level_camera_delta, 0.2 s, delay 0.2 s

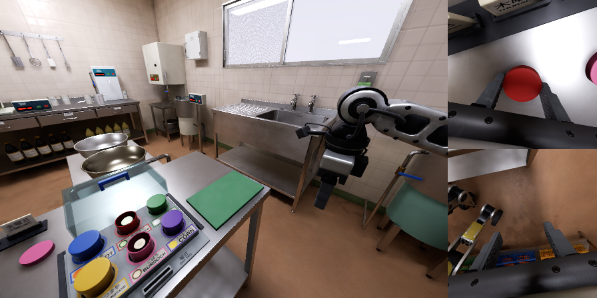R 241 257 274, 0 100 0, 65 0 76, 69. L -589 411 142, 0 100 0, 96 0 29, 58. Base. Camera 429, 0 45 89, 100 0 0

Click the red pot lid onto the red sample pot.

R500500500500500500500 L530444515498500500493 B500500500
